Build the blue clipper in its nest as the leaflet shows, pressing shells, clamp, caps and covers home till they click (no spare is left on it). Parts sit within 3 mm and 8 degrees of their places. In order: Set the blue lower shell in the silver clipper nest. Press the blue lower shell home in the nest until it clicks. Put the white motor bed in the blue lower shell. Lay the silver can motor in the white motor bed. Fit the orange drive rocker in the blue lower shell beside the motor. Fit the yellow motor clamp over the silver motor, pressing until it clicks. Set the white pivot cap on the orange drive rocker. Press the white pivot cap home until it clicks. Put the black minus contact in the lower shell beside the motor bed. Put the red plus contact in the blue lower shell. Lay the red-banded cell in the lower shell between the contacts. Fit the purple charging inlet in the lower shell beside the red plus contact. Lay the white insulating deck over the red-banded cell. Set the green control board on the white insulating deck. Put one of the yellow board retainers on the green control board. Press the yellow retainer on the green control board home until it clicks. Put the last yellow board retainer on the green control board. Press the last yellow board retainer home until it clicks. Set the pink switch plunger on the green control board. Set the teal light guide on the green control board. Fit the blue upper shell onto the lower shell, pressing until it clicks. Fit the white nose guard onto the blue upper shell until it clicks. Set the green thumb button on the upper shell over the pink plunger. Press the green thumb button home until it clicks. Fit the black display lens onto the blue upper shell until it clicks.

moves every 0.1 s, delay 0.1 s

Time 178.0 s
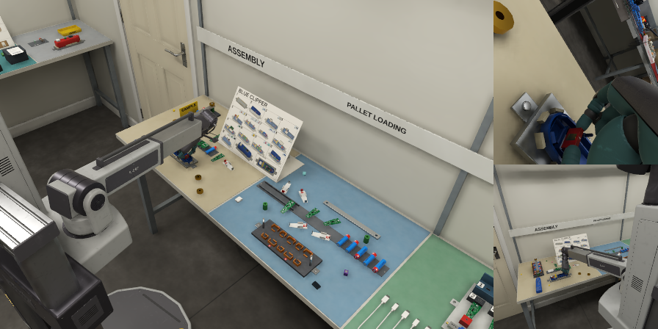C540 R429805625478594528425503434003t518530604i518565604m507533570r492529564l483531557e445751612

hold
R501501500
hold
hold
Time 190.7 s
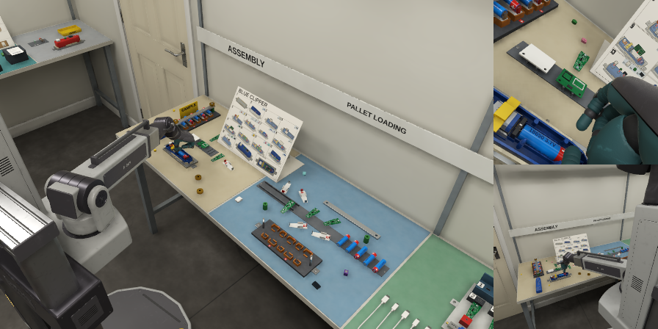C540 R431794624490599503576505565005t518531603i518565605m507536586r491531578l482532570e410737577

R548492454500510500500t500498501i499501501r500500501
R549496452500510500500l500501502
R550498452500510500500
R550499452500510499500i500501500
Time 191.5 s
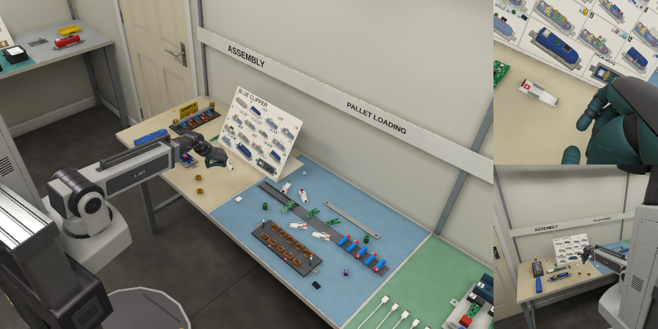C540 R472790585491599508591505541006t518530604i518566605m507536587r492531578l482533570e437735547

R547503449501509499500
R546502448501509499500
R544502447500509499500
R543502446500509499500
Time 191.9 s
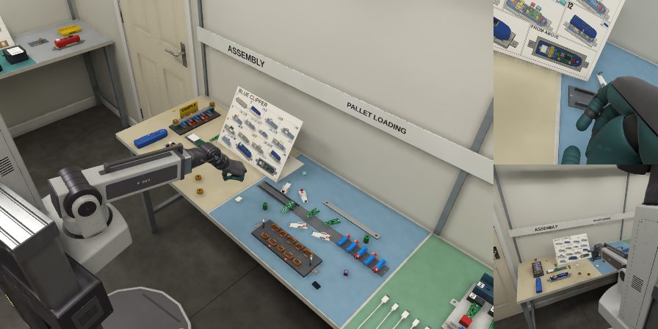C540 R490791566493599511595504531006t518530604i518566605m507536587r492531578l482533570e448736535

R543501445500509499500
R542501444500509499500
R541501444500508499500
R541501444500508499500
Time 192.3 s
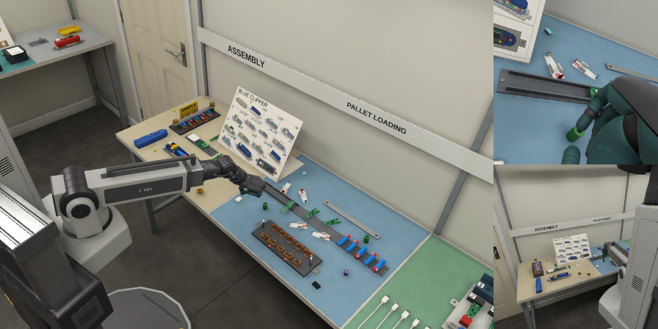C540 R510791541495599513599503517006t518530604i518566605m507536587r492531578l482533570e465737515

R541501445500508499500
R542501446500509499500
R543501446500509499500
R543501446500508499500
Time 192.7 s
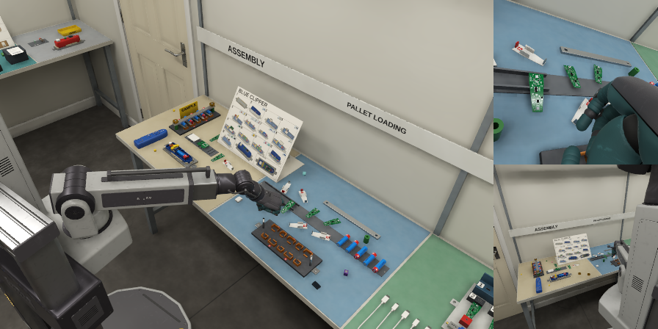C540 R528791518497599515600502505006t518530604i518566605m507536587r492531578l482533570e480737499

R544501446500508499500
R545501447500509499500
R545502448500509499500
R545502448500509499500
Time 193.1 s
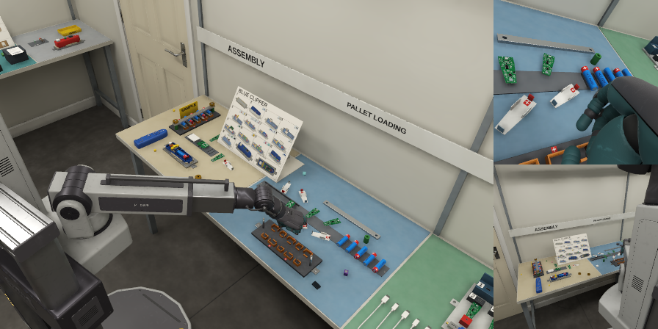C540 R547791496500599516600502493006t518530604i518566605m507536587r492531578l482533570e497738483

R546502448499509499500
R546502449499509499500
R545502450500509499500
R543502452500508499500
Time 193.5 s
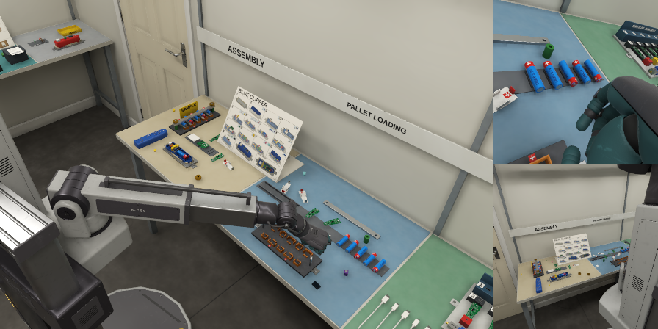C540 R566792474502599517598501481006t518530604i518566605m507536587r492531578l482533570e515739468

R538502458500507499500
R529502469499506499500
R520502480499504499500
R510501491
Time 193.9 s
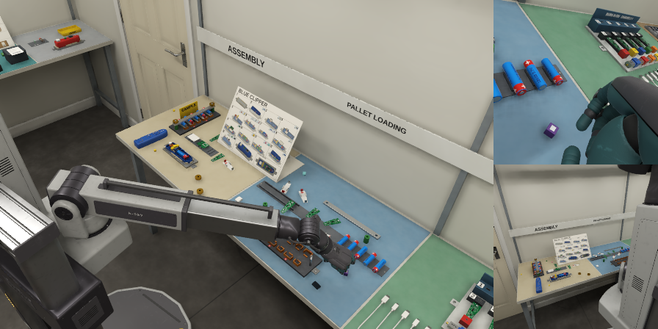C540 R581793458504598517596501472006t518530604i518566605m507536587r492531578l482533570e527740458

hold
hold
hold
hold
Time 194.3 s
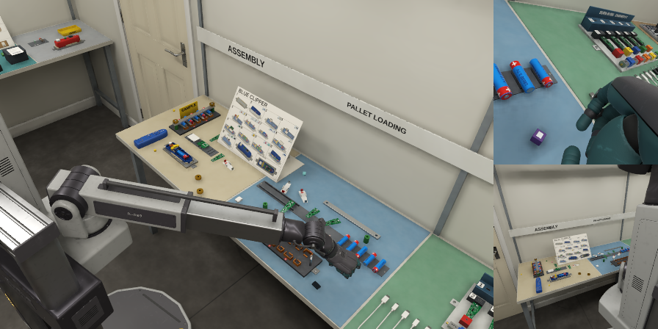C540 R582793457505598517596500471006t518530604i518566605m507536587r492531578l482533570e528740457

R500500502
R499500503
R499500503
hold
hold
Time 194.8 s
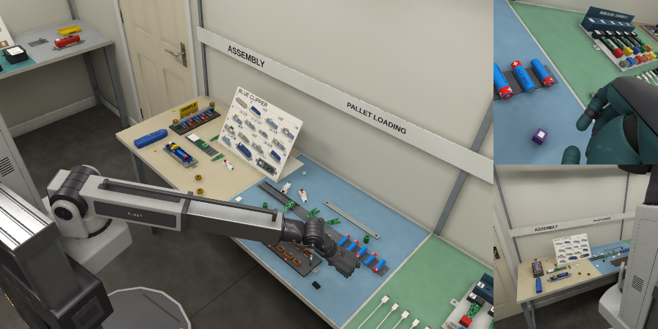C540 R582793457505598517596500471006t518530604i518566605m507536587r492531578l482533570e528740457

R502506503
R504512505500501500500
R509518510500502500500
R514521513500503500500
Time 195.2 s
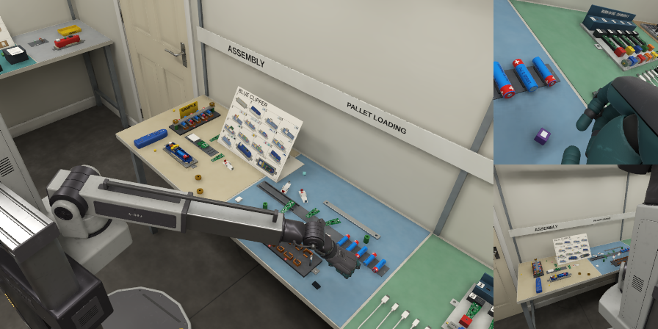C540 R583797458505598517595500470006t518530604i518566605m507536587r492531578l482533570e529745459

R515523514
R513523512500502500500
R508520508
R503515503t500502500i500498500
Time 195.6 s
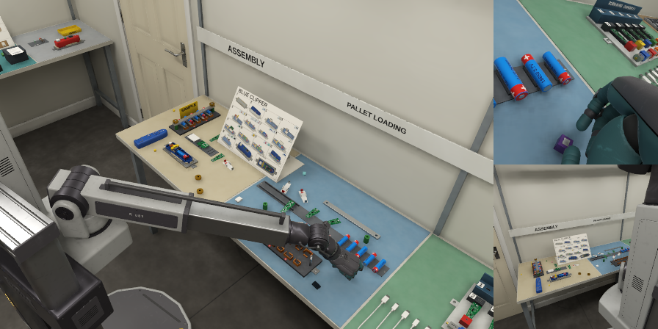C540 R588805463505598517595500467006t518530604i518566605m507536587r492531578l482533570e534751463

R499508501t500502499i500498499m500500499r500500498l501499500
R499502501m500499497r500499497l501499498
Rt500502500i501498500m499501500r500500499l500500501
Rt500501500i500499500m499500500l500500501
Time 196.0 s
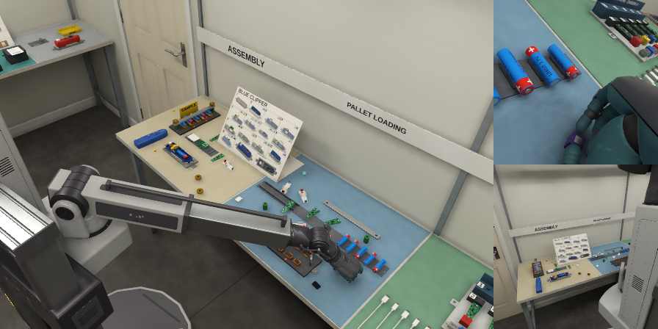C540 R589809464506598517594500467002t518532604i518563605m506536586r492531577l482532570e535755464

Ri500499500m500500499r500500498l501500499
Rt500501500i500499500m500500501r500500501l501500501
Ri500498499m500500499r500500499l501500500
Ri500499500m500501501r500500501l500501502
Rt500504500i501496499m500501501
Rt500504500i501496499
Rt500504500i501496499m500500501
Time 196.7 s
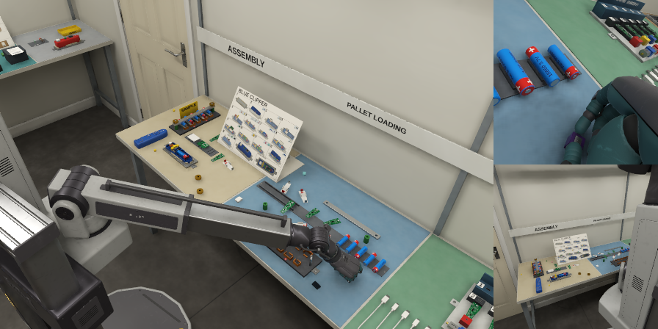C540 R589809464506598517594500467000t518536604i519559604m506536586r492531578l482532571e535755464

R500500501t500503500i500496499
Rt500499499i500499500l501500500
Rm500499497r500499497l501499498
Rt500500498m500499496r500499496l501499497
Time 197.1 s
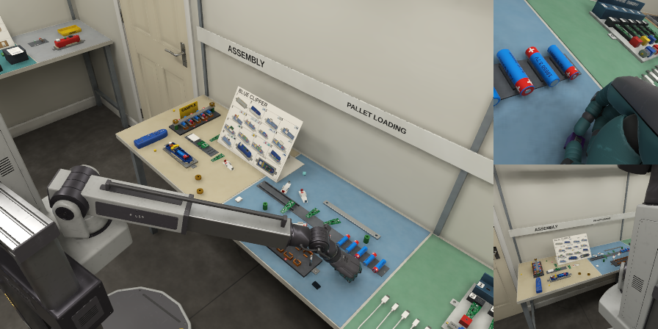C540 R589809464506598517594500467000t518535604i519558604m506536587r492531578l482532571e535755464

Rt500502499i500498499
Rm500499497r500499497l501500498
Rr500500497
R500499501l501500499
R500491501
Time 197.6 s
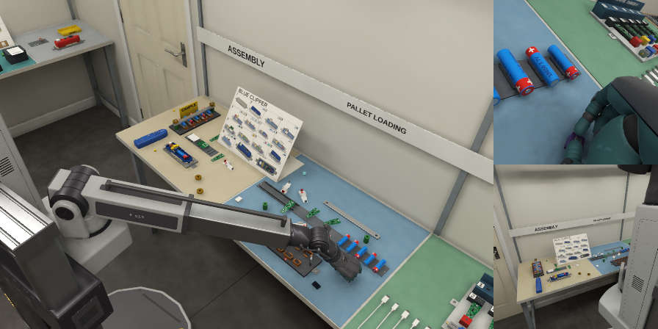C540 R589809464506598517594500467000t518536604i519559604m506535582r492530574l482531567e535755464

R499482503
R492475510500502500500
R483473519500503500500
R471474532499504500500
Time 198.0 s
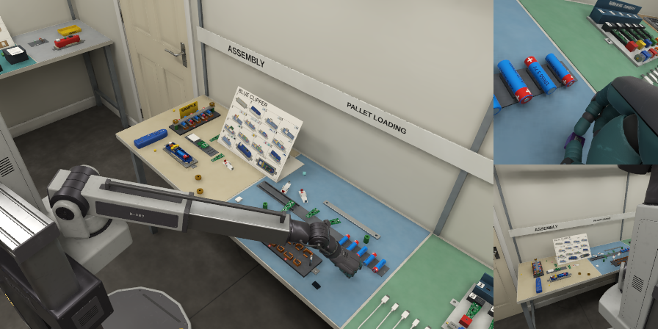C540 R587801466506598517594500465000t518536604i519559604m506535582r492530573l482531566e531747468

R462478543499504500500
R457482549500505500500
R455486551501506500500
R455490551500506501500
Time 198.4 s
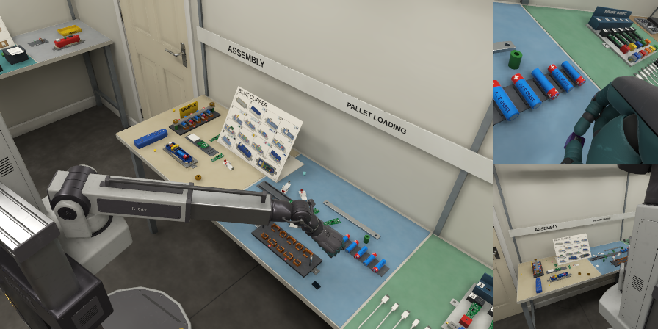C540 R570793483508598516591499459000t518536604i519559604m506535582r492530573l482531566e512740486

R454492552500506501500
R454494552500505501500
R454496552500505500500
R454498552500505500500
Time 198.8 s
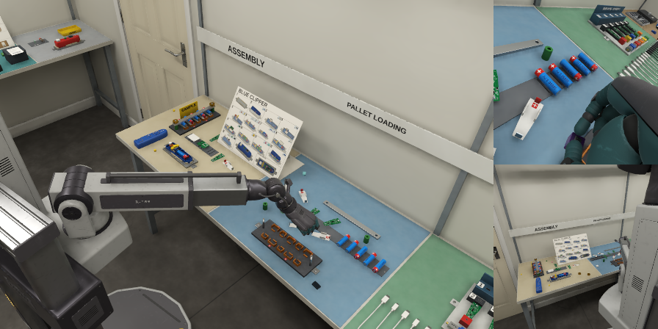C540 R550789504509598515587499451000t518536604i519559604m506535582r492530573l482531566e493737505

R454499552501505501500
R454500552501505501500
R454501552500505501500
R454503551500505501500
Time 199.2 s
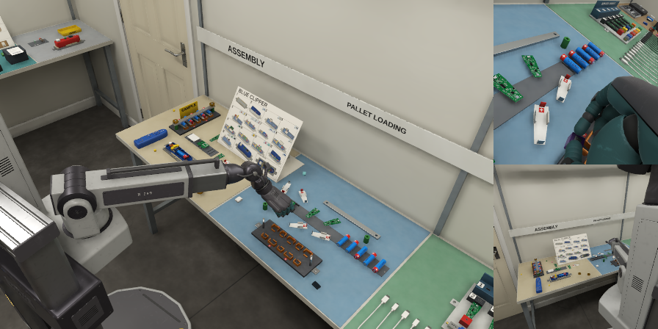C540 R530788524511598515583499445000t518536604i519559604m506535582r492530573l482531566e474736523

R454504551501504501500
R454504551501504501500
R454503551500504501500
R454503552500503501500
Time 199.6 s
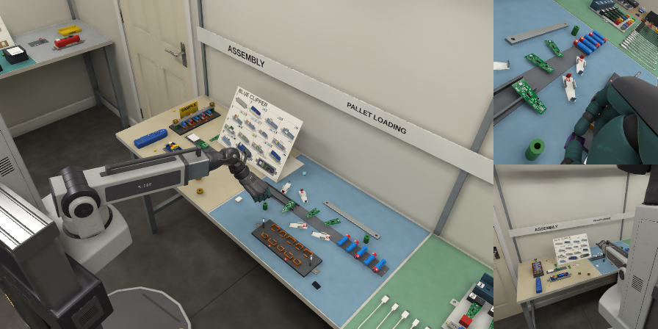C540 R510789545512598514579499439000t518536604i519559604m506535582r492530573l482531566e457737541

R453503552501503501500
R453502551501503501500
R454500550500503501500
R454499551500503501500
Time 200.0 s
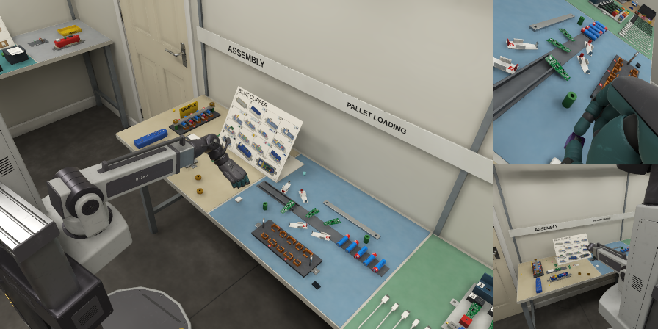C540 R489790565513598514576499435000t518536604i519559604m506535582r492530573l482531566e440737558

R453499551501503502500
R453499551501503502500
R453499551500503501500
R453499551500503501500
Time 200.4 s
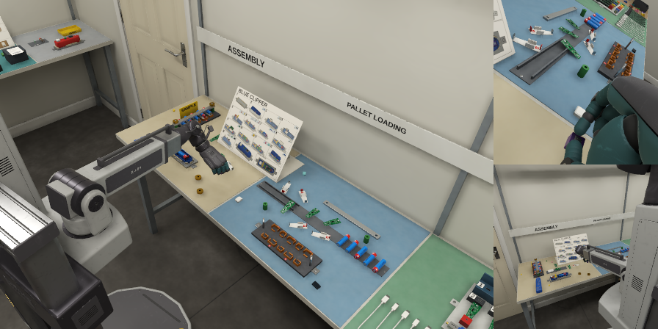C540 R469789585514598513573499431000t518536604i519559604m506535582r492530573l482531566e424737577

R453500552501503501500
R453501552501504501500
R454503550500504502500
R457508547500503502500
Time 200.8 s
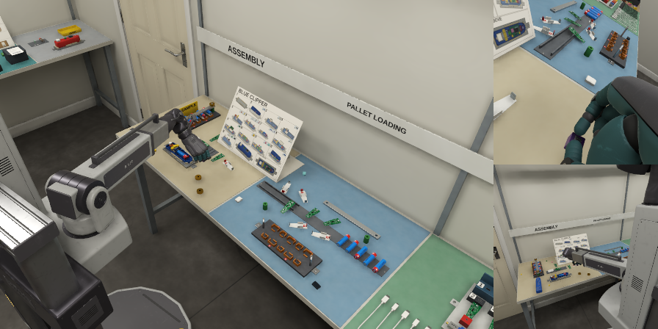C540 R448789606515598513569499427000t518536604i519559604m506535582r492530573l482531566e408737596

R461512543500502501500
R472517532
R483521519501501501500
R493523509
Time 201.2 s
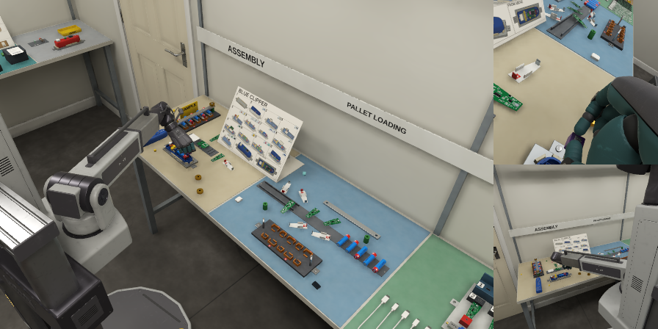C540 R433794621515598512567499425000t518536604i519559604m506535582r492530573l482531566e398743610

R499522503
R501514500500500501500
hold
R501500500
